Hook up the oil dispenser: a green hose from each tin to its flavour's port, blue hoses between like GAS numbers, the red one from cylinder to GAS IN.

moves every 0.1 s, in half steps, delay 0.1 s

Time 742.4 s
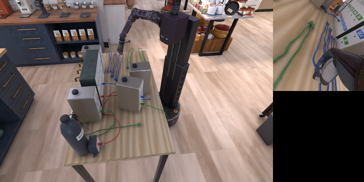C545 R456733626496598519472517406000t514527591i516541592m506538553r492536547l482535543e499631655

R501524516506504499500
R500514510
R501506504
hold
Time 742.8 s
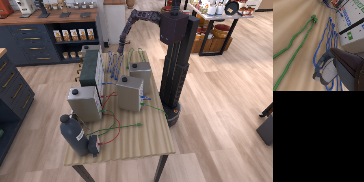C545 R456737630497597523470521407000t514527591i516541592m506538553r492536547l482535543e498635653

hold
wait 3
R499498496
hold
R499498496
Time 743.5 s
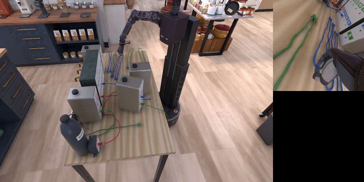C545 R456737630497597523470521407000t514527591i516541592m506538553r492536547l482535543e498635653

hold
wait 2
Rt501505499i501497498m500500501
Rt500494505i498511505m500500502r500500501l501498502
Rt499481508i497529508m500500506r500498506l500499504
